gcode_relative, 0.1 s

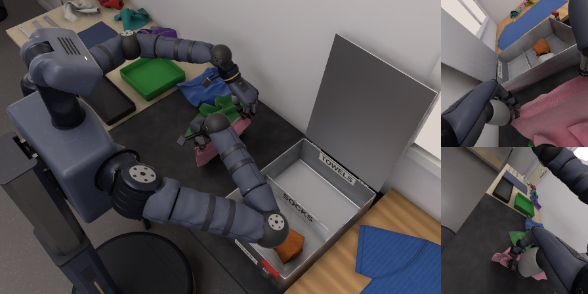R 374 -80 1010, 1 0 -100, 26 97 0, 1, tips 14 32 125, 21 48 125, 8 49 126, -13 49 122, -28 49 110. L 566 -82 1008, 0 0 -100, -17 99 0, 0, tips 11 -40 125, 19 -52 126, 4 -56 126, -13 -47 122, -27 -49 109. Base. Camera -125 -738 2062, 41 46 -79, 73 -68 -1

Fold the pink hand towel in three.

T1 G91 G1 X-0.1 Y1.3 Z13.3 A0.0 B0.0 C0.0 S0.0
T2 G91 G1 X-0.1 Y1.4 Z13.8 A-0.2 B0.0 C0.9 S0.0
